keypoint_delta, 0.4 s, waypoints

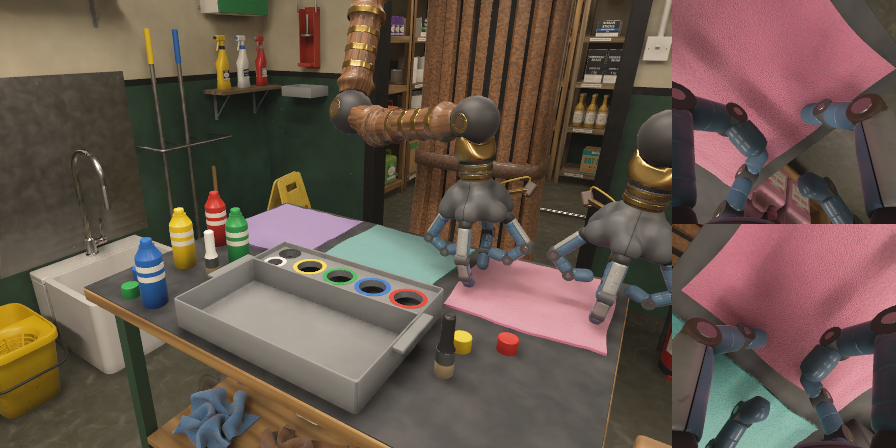R 269 408 788, 10 99 -7, -56 0 -83, 61, tips 0 -39 177, 34 0 132, 0 42 179, -34 0 132. L 445 408 668, -10 99 7, 56 0 83, 61, tips 0 39 177, 35 0 132, 0 -41 178, -34 0 132. Base. Camera 428, 0 37 93, 100 0 0

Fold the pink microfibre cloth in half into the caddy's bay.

R500500500502501504497501496t500499500i500500501m500500500r500500501 L500501500486499479515500521t500491505i500500500m500507502r500500501 B500500500
